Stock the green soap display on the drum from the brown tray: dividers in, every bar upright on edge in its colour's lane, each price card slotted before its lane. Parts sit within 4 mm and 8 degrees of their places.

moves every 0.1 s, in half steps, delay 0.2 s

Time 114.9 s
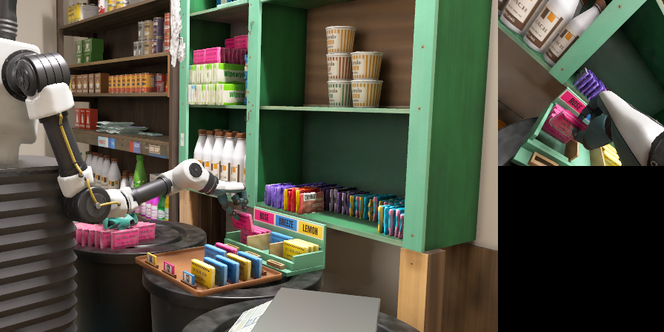C506 R492579665542590515573457553006t515532624i516560625m507545563r490543556l478541551e394561595

hold
R497494497
hold
hold
hold
R497500501499502502500
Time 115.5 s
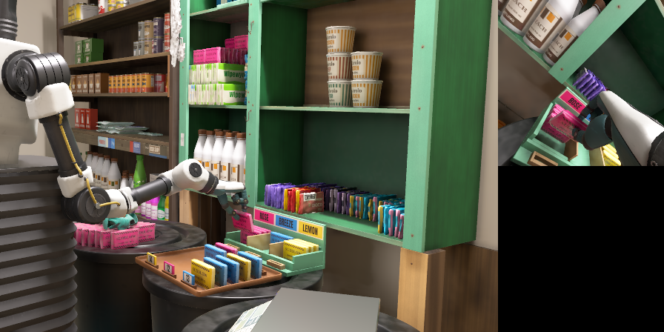C506 R492579665542590515573457553006t515532624i516560625m507545563r490543556l478541551e394561594

R497504501499504502500
R497512501
R499520502
R501532503
R503538503
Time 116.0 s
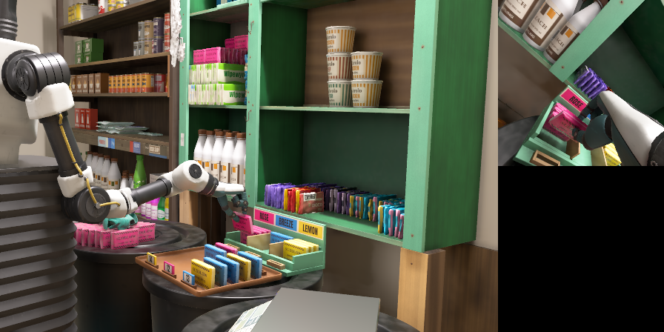C506 R492582665541590514574458552006t515532624i516560625m507545563r490543556l478541551e394561595

R503540503
R503536503t501511497i501491497
R501526503t500504499i500497499
R499514502498500499500t500499500i500501500
Rt500497500i500503500
